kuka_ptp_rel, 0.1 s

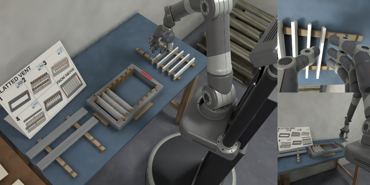R joints 39 23 -1 116 0 41 -49, 463 -300 109, 14 1 -99, 98 -16 13, 15, tips 0 -21 176, 30 18 178, 0 18 178, -30 18 178. Torso joints 730. Camera 76 880 1392, 22 -54 -81, -89 -46 6

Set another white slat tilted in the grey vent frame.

PTP_REL {A1 -0.22, A2 0.98, A3 -0.49, A4 -0.31, A5 -0.09, A6 -0.80, A7 1.31}
